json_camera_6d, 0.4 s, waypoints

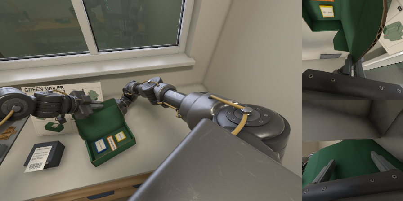R -246 114 725, -55 71 -43, 20 62 76, 100. L -243 20 587, 43 4 90, -50 -82 27, 6. Base. Camera 1469, 0 -70 -71
{"right": {"position": [-0.246, 0.114, 0.725], "rotation": [-0.807, -0.333, 0.487, 0.202, 0.620, 0.758], "gripper": 0.100}, "left": {"position": [-0.243, 0.020, 0.587], "rotation": [-0.754, 0.564, 0.336, -0.497, -0.825, 0.269], "gripper": 0.006}, "base": [0.000, 0.000, 0.000]}

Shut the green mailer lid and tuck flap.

{"right": {"position": [-0.246, 0.114, 0.725], "rotation": [-0.807, -0.332, 0.487, 0.202, 0.621, 0.758], "gripper": 0.100}, "left": {"position": [-0.223, 0.051, 0.582], "rotation": [-0.935, 0.138, 0.327, -0.256, -0.901, -0.351], "gripper": 0.009}, "base": [0.000, 0.000, 0.000]}
